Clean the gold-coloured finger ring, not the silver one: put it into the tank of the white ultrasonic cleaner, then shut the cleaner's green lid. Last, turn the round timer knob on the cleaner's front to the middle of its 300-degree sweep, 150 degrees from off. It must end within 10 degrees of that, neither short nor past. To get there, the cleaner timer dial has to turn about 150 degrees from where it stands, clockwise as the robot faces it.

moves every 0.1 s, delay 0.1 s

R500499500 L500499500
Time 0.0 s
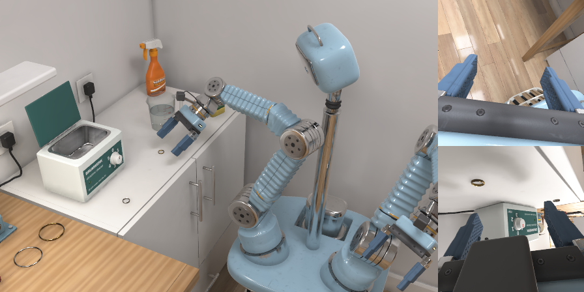C533 R460714581430562465551508414094e560688550 L594717452435568465444489582094e656692547

R500496500 L500496500
R500490500e500491500 L500489500e500491500
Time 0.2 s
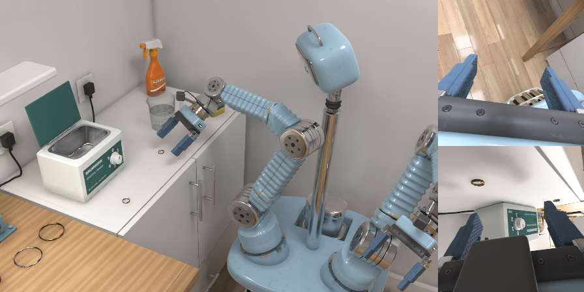C533 R460714581430562465551508414094e560688550 L594717452435568465444489582094e656692547

R500481501e500482500 L500480501e500482500
R499474501e500476500 L500473501e500476500
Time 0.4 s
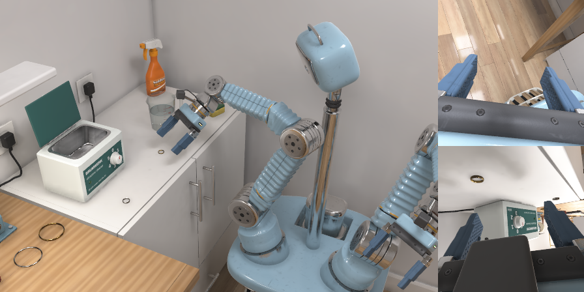C533 R460712581430562465551508414094e560687550 L594715451435568465444489582094e655691547

R499472501e499476501 L500472501e499476500
R500473500e499477500 L499473500e499476500
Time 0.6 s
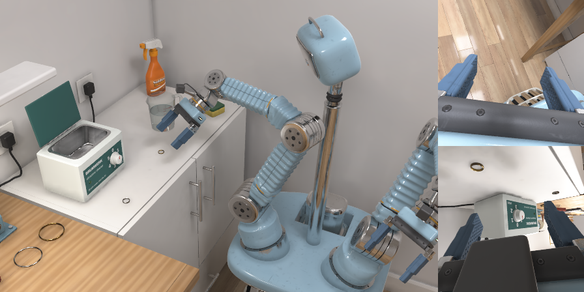C533 R460706581430562465551508414094e560683550 L594709452435568465444489582094e655686547

R500478500e500477500 L499477500e500477500
R500485500e501479500 L499484500e501480501
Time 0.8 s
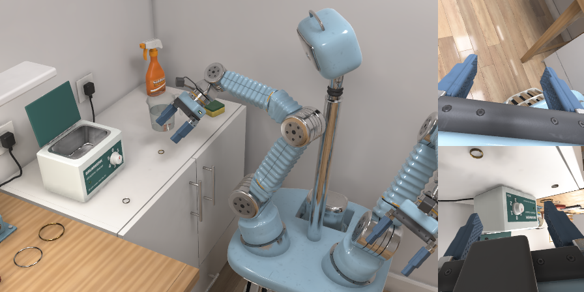C533 R460701581430563465551508414094e559678550 L594704452435568465444489582094e655682547

hold
R500497501
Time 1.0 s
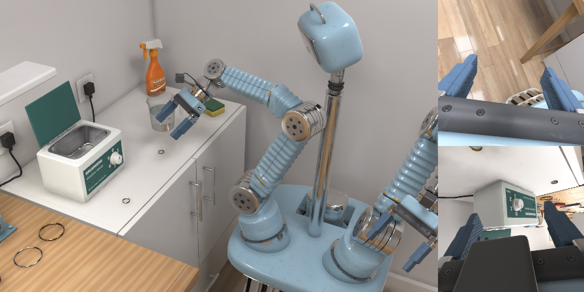C533 R460699581430562465551508414094e560673550 L594702452435568465444489582094e655676547

hold
hold
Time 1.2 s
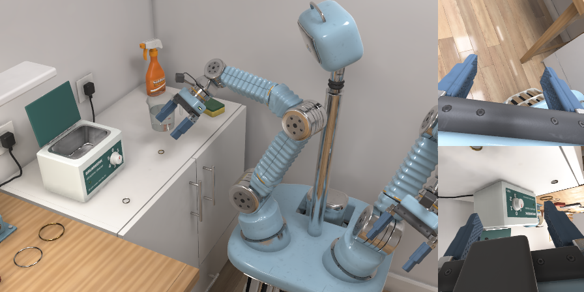C533 R460699581430562465551508414094e560673550 L594702452435568465444489582094e655676547

hold
R499499501504498501496
R498500503510495502491
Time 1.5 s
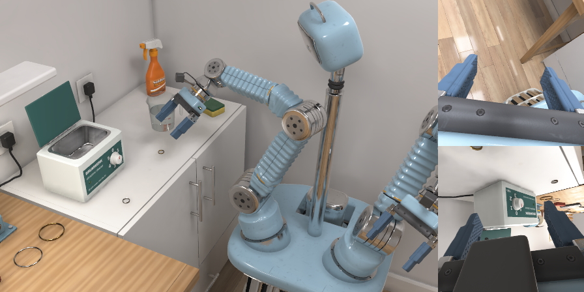C533 R460699581430562465551508414094e560673550 L594702452435568465444489582094e655676547

R498500505517492503500
R497500506521489503494
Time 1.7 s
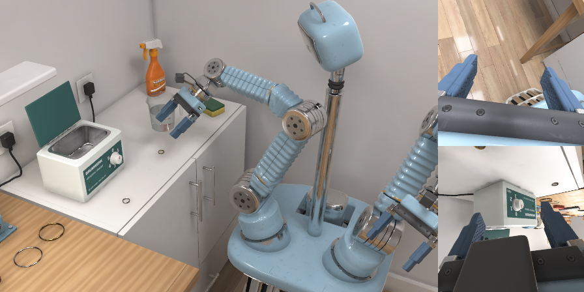C533 R459699582431564467554516418085e560673550 L594702452435568465444489582094e655676547

R497501506525487503500
R497502506527485503495
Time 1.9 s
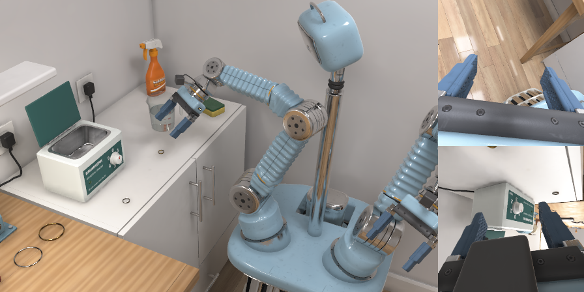C533 R459699583432567472560530426079e561673551 L594702452435568465444489582094e655676547

R498502506527484502500
R498502507526483501496
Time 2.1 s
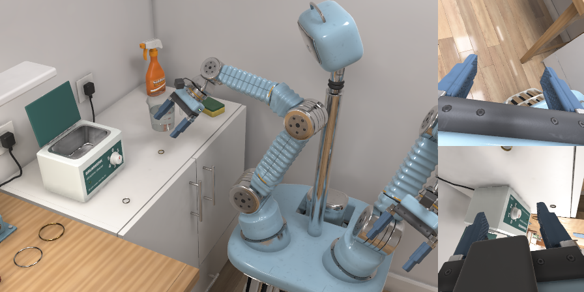C533 R458700584433570476565541436074e561673552 L594702451435568465444489582094e655676547

R498502506526482499500
R499502506525482498495
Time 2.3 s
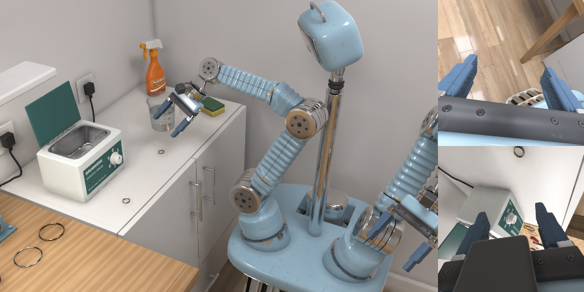C533 R458701585435574483573554457070e562673554 L594702452435568465444489582094e655676547

R499502506525481497500
R499503506524480496496e494497502
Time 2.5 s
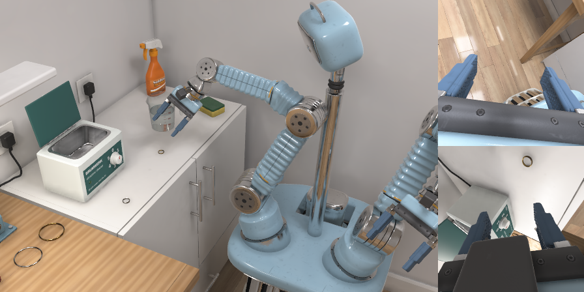C533 R458701586437577487577558472065e562673555 L594702452435568465444489582094e655676547

R498503505523479495500e492496501
R499504505522479495495
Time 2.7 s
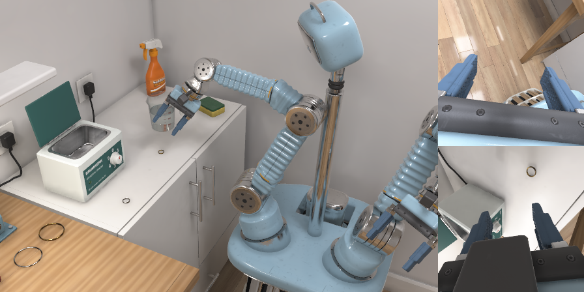C533 R458702587441580492581559493061e561672556 L594702452435568465444489582094e655676547

R499504506521478494500
R499504506521477493496
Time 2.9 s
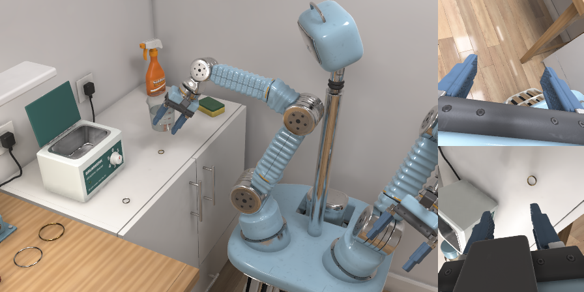C533 R457702588445583496582555514056e560671557 L594702451435568465444489582094e655676547

R498504505520477492500
R499504505519476491494
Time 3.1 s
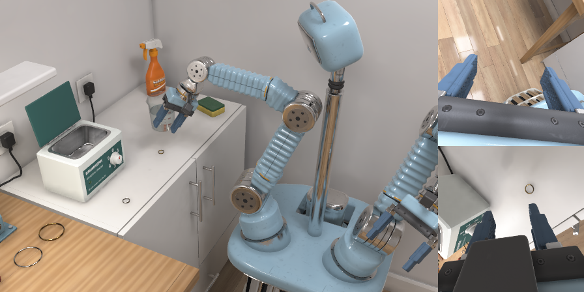C533 R457704589449586500581548534052e559671560 L594702452435568465444489582094e655676547

R499505505517475490500
R499506505516475490496
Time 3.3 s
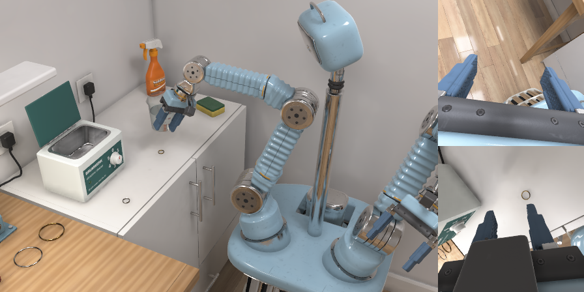C533 R457705590454589504576538553046e558670563 L594702451435568465444489582094e655676547

R498507505514475490500
R498507504513474490500
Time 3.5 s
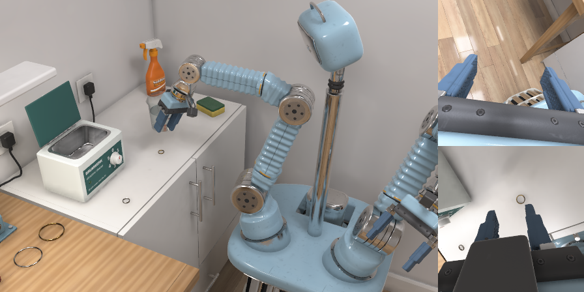C533 R457706591459591506567526569042e556669566 L594702452435568465444489582094e655676547

R497508504511475490500e487496515
R497510504510477491500
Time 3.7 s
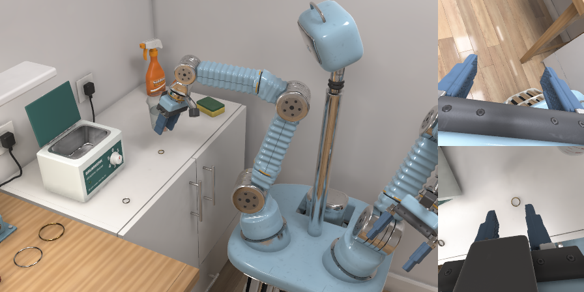C533 R456707592464593508555515582042e554668570 L594702452435568465444489582094e655676547

R496512504507483493500
R496512503504489495500
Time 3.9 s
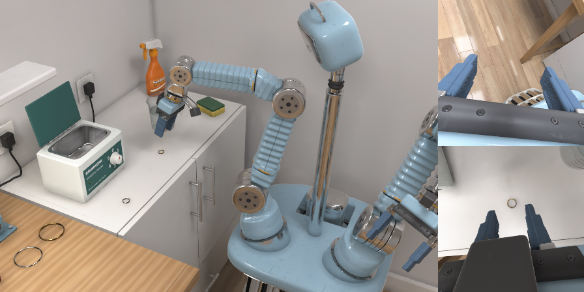C533 R456709593469595509541505591042e551667573 L594702452435568465444489582094e655676547

R497508502502494497500
hold
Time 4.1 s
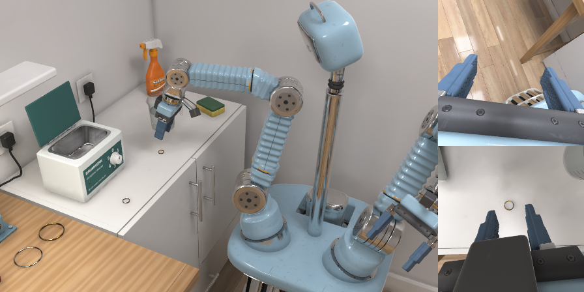C533 R455712593472596509533501594042e549667575 L594702452435568465444489582094e655676547

hold
hold
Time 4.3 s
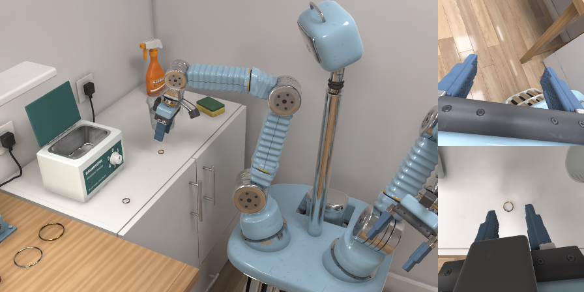C533 R455713593473596509532500595042e549667575 L594702452435568465444489582094e655676547

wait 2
R500498501
hold
R500498500
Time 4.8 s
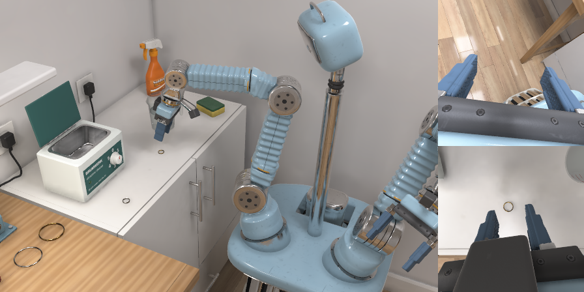C533 R455713594473596509532500595042e549667575 L594702452435568465444489582094e655676547

hold
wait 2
R498512498500500500496
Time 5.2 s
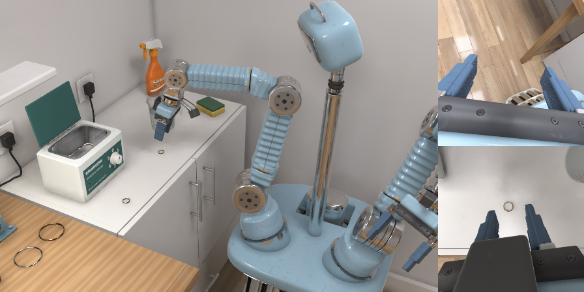C533 R455713593472596509532500595042e549667575 L594702452435568465444489582094e655676547

R495525496500500500491
R493530496
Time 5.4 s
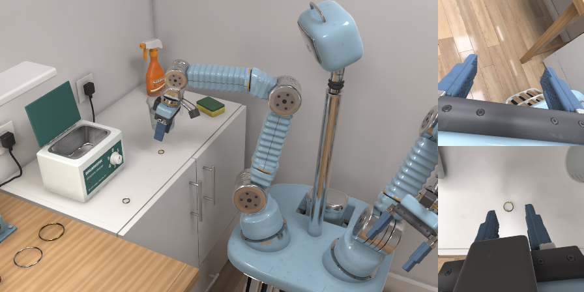C533 R454716593472596509532500595034e549667575 L594702452435568465444489582094e655676547

R493526499
R495515500
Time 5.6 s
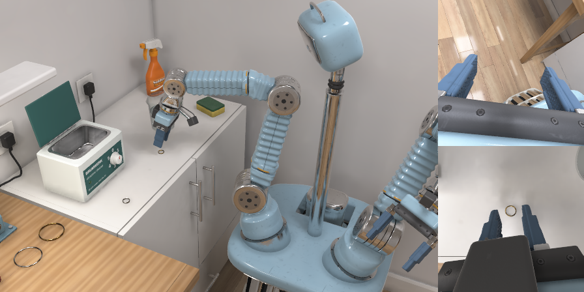C533 R453721592473596509532500595033e548667575 L594702452435568465444489582094e655676547

hold
R500499500
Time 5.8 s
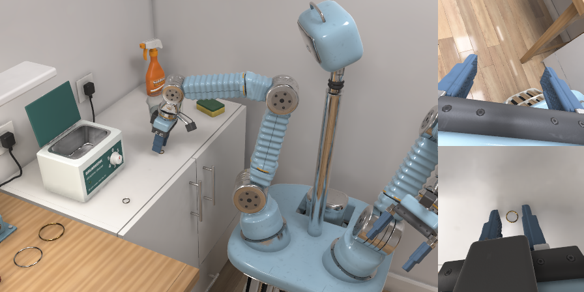C533 R452725592473596509532500595033e547666576 L594702452435568465444489582094e655676547

hold
hold
R500500501
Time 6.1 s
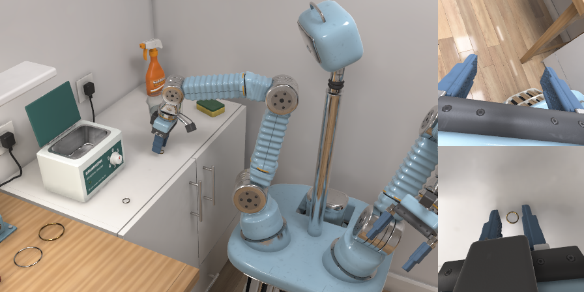C533 R452725592473596509532500595033e547666576 L594702452435568465444489582094e655676547

R499502501
R498504501
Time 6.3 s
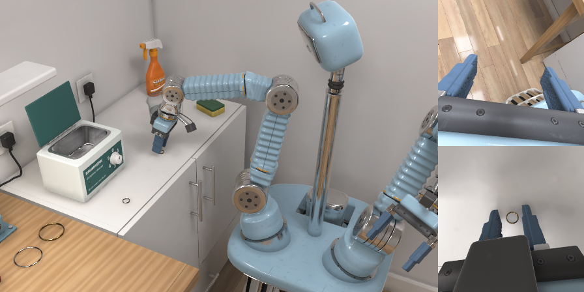C533 R452725592473596509532500595033e547667576 L594702452435568465444489582094e655676547

R497505501
R498505501
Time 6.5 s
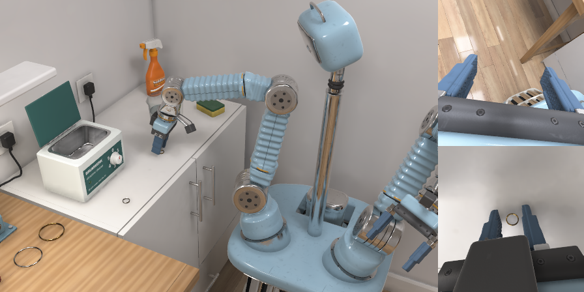C533 R451726593472596509532500595033e547666576 L594702452435568465444489582094e655676547

R498505501
R498505501
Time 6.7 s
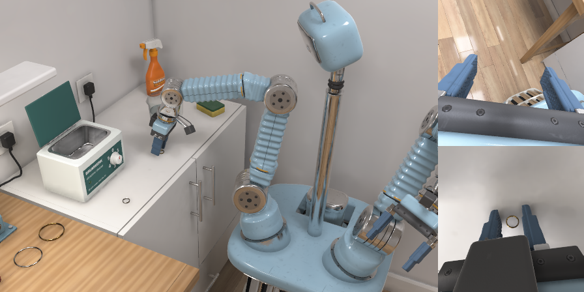C533 R451727593473596509532500595033e546666576 L594702452435568465444489582094e655676547

R500499500
hold
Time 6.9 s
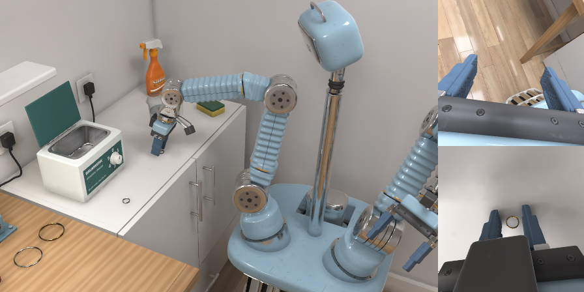C533 R451727593473596509532500595033e546666576 L594702452435568465444489582094e655676547

hold
hold
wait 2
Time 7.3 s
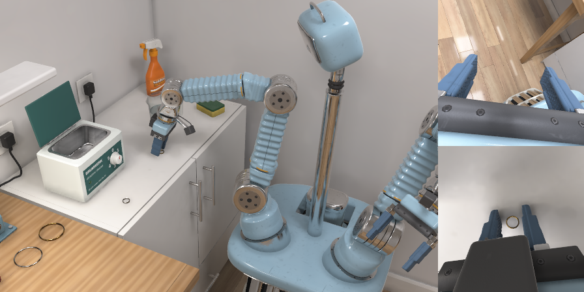C533 R451727593473596509532500595033e546666576 L594702452435568465444489582094e655676547

R500499501500500500481
hold
hold
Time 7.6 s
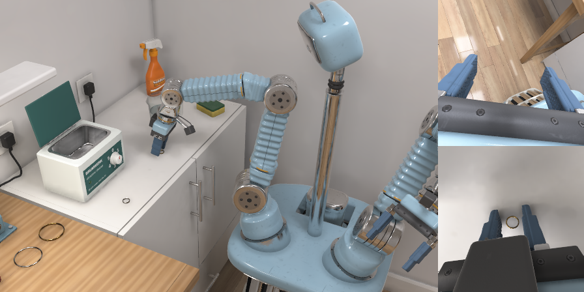C533 R451727593473596509532500595026e546666576 L594702452435568465444489582094e655676547

hold
hold
R500499500500500500492
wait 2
R500485499
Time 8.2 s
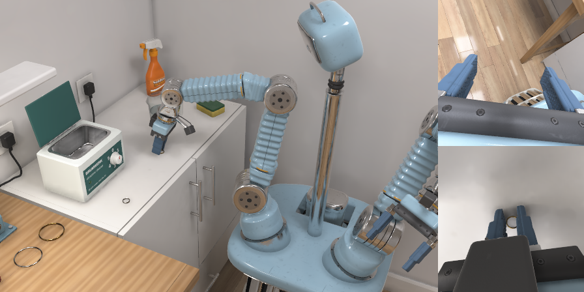C533 R451727593473596509532500595020e546666576 L594702452435568465444489582094e655676547

R500470497
R494454494500499501500
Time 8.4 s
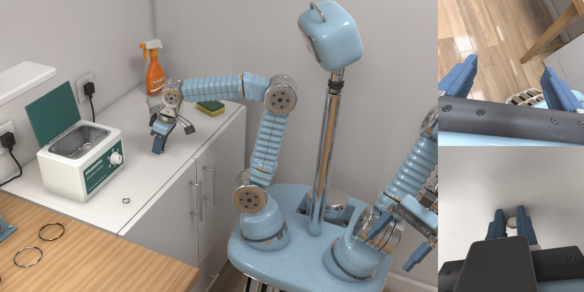C533 R451726593472596509532500595020e546666576 L594702452435568465444489582094e655676547

R487447491
R481444489500498501500
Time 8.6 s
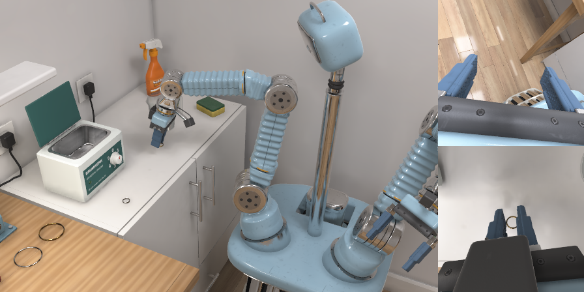C533 R450717592472595509531500595020e546666576 L594702452435568465444489582094e655676547

R477445486
R469451482500498501500
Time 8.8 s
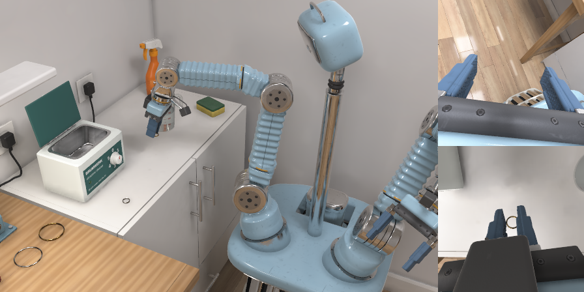C533 R447706589471595509530500595020e541665577 L594702452435568465444489582094e655676547

R461459477501497501500
R455471472501496502500
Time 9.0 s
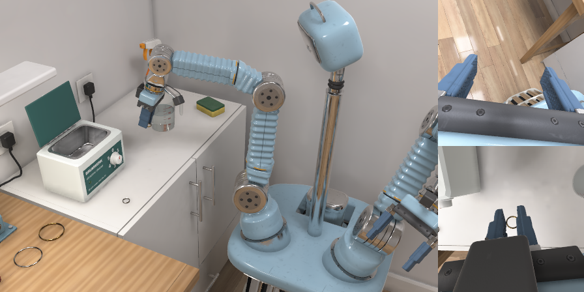C533 R441696586471595509529500596020e534665577 L594702452435568465444489582094e655676547

R451481469500496502500
R449490467500496503500
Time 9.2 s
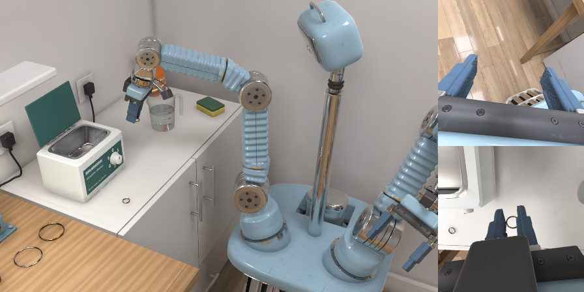C533 R433690581470595509527499596020e524664578 L594702452435568465444489582094e655676547

R447496466500496503500
R447499465500496503500
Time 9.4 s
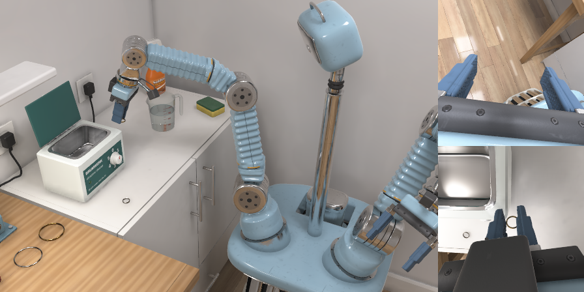C533 R423688574469595508524500597020e513666578 L594702452435568465444489582094e655676547

R449499466500496503500
R457500471
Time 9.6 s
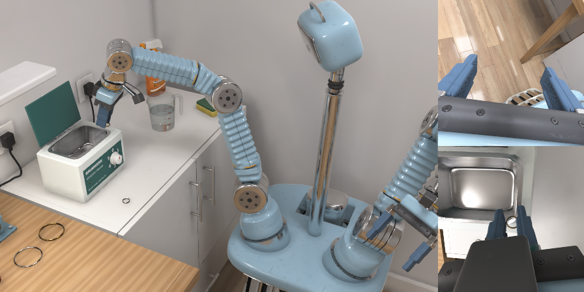C533 R413687567467594508522500598020e501668578 L594702452435568465444489582094e655676547

R467500478500498502500
R481499487
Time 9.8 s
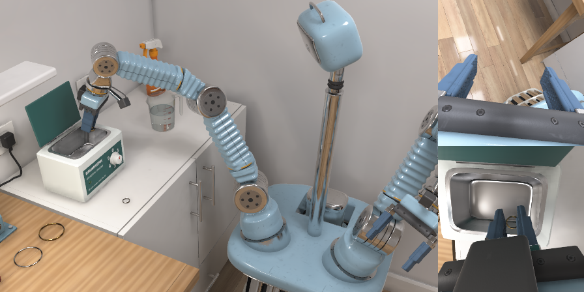C533 R404687561466594507520500598020e489673578 L594702452435568465444489582094e655676547

R493499495500499501500
hold
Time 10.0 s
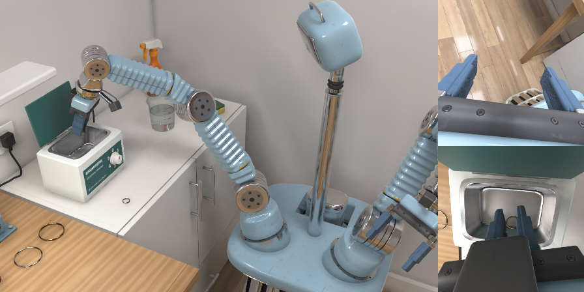C533 R399688558465594507519500598020e483676576 L594702452435568465444489582094e655676547

hold
hold
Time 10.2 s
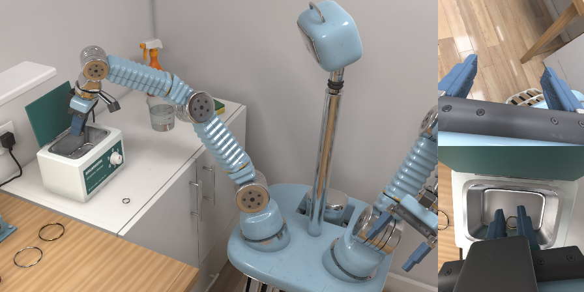C533 R399688558465593506518500598020e483676576 L594702452435568465444489582094e655676547

R499508501500500499500
R498520502500500498500
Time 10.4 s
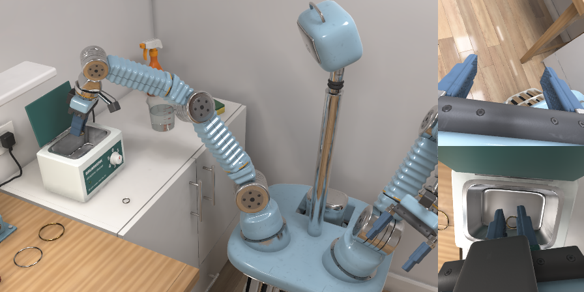C533 R399688558465593506518500598020e483676576 L594702452435568465444489582094e655676547

R498533503499500496500
R499538503499500496500
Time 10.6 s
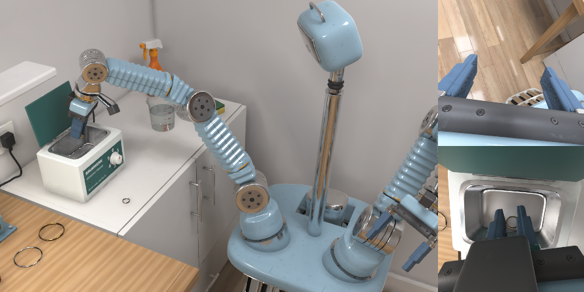C533 R398692558466594507518500598020e484676576 L594702451435568465444489582094e655676547

R499534503499500496500
R500524502
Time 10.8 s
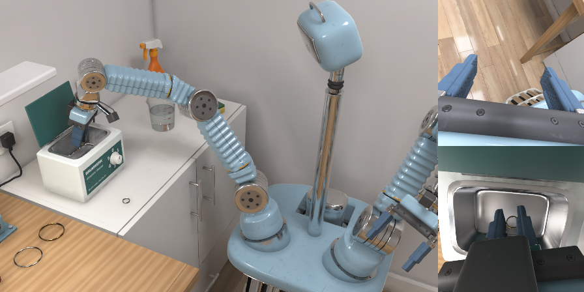C533 R398700559469595506518500598020e486675578 L594702452435568465444489582094e655676547

R500515502
R501511501499500499514
